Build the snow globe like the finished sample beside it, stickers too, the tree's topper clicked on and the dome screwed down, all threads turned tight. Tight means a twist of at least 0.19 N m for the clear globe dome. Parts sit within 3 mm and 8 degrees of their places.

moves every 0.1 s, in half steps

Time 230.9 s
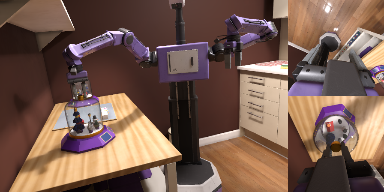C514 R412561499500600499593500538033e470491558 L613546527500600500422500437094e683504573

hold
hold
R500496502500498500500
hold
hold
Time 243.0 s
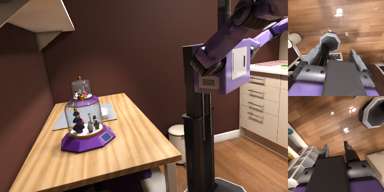C514 R599549342500600500493500600052e584489424 L701546518500600500501500400094e707504601

L496498500 B520501524
R492498501 B512501515
R490498501 L496498500
B500501500
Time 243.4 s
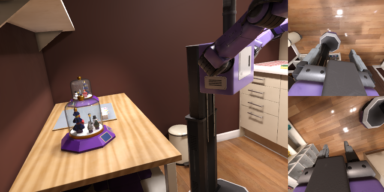C514 R611549338500600500488500599052e593489420 L706546518500600500506500400094e709504602

B500501494
B500501487
B500501479
L500500496 B500501473
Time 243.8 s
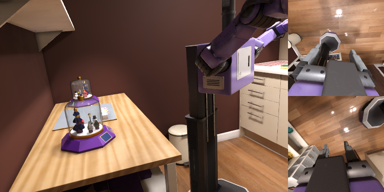C514 R601549338500600500493500600052e588489420 L705546513500600500501500400094e711504597

R496500500 B500501467
B500501461
L498500500 B500501455
R498500500 B500501450
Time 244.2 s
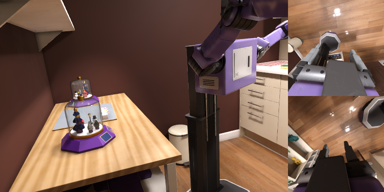C514 R580549339500600500504500600052e576488422 L702545502500600500490500400094e718504583

B500501444
B501501440
L498498500 B501501435
B500501431
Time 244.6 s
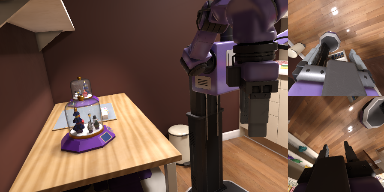C514 R541549346500600500524500597052e556488428 L693546481500600500470500405094e725504561

R498500502500502500500 B500501427
L498500500 B501501425
B501501422
B501501419
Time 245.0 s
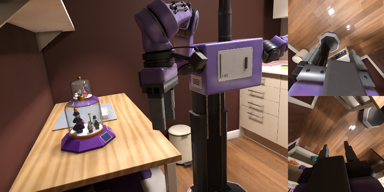C514 R499549364500600500547500589052e533488440 L679546460500600500449500414094e728504531

B501501418
B501501416
B501501415
B501501414
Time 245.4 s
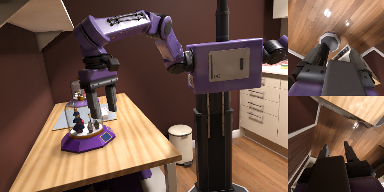C514 R460549394500600500567500574052e512488458 L658546442500600500429500430094e723504498

B501501414
B501501415
B501502416
B501502417
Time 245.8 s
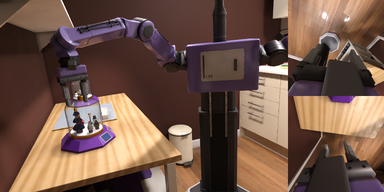C514 R432549428500600500582500557052e496488482 L636546430500600500415500447094e710504467

B501502419
B501502422
B501502425
B501502428
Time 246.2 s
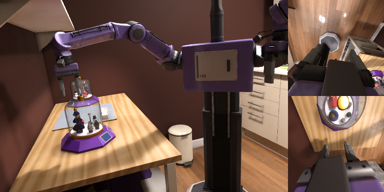C514 R410549475500600500594500533052e487488508 L607546423500600500404500471094e691504442

B501502431
B501502435
B501502440
B501502445
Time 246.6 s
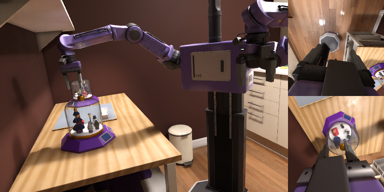C514 R403549512500600500599500515052e484488530 L586546423500600500400500490094e672504425

R500498498 B501502450
B501502455
L502498500 B501502461
R500500498 B502502467
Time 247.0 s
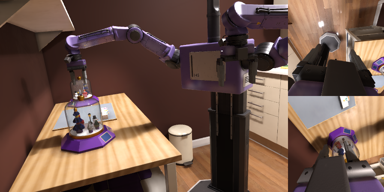C514 R402549537500600500600500502052e485488546 L572545426500600500400500504094e656504416

B502502473
L502500498 B502502477
R502500498500498500500 B502502483
R502500498 B502502491
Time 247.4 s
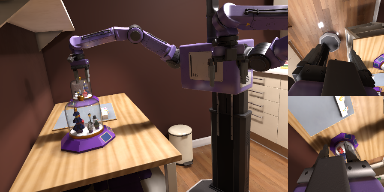C514 R402549548500600500600500496052e486489553 L566545427500600500400500509094e648504412

hold
R500498496 L502502498
hold
hold
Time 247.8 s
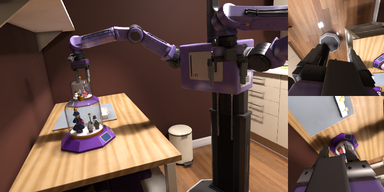C514 R402549548500600500600500496052e486489554 L566546427500600500400500510094e647504411

hold
hold
R500500500500500500467 B500500500
R500500502500502502500
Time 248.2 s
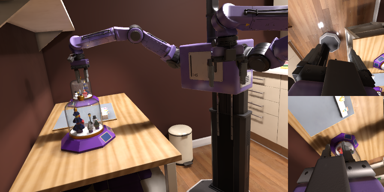C514 R402549549500600500600500496038e486489554 L566546427500600500400500510094e647504411

R499502506501504506500
R499506510503508510500
R496516518506510519500
R496526526510514525500
